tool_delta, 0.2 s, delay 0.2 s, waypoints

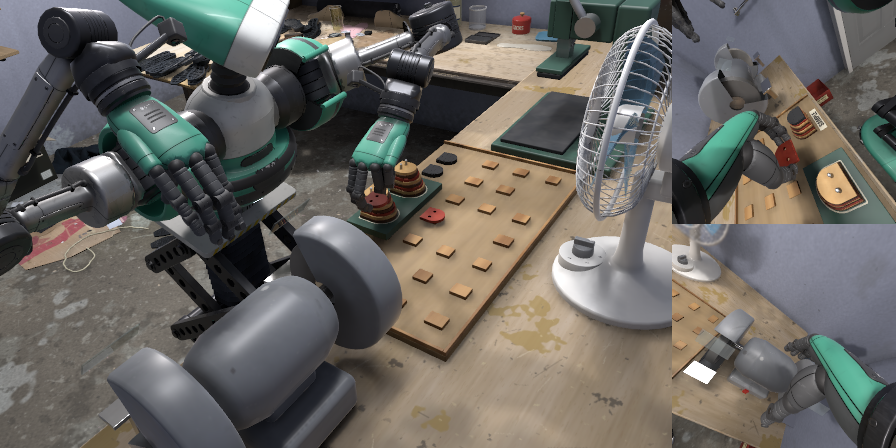R -196 346 557, 0 100 0, 79 1 -62, 96, tips 15 -12 123, 21 106 124, 4 106 125, -13 107 122, -28 104 102. L 7 529 837, -1 100 -2, 62 2 79, 34, tips 15 -21 124, 23 -70 125, 7 -71 125, -10 -41 58, -21 -40 52. Base. Camera 637, -6 57 82, 99 11 0

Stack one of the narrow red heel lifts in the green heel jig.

R500500500499500500500 L523559501500500501486t501485497i499506499m500508498r499499499l500498498 B500500500
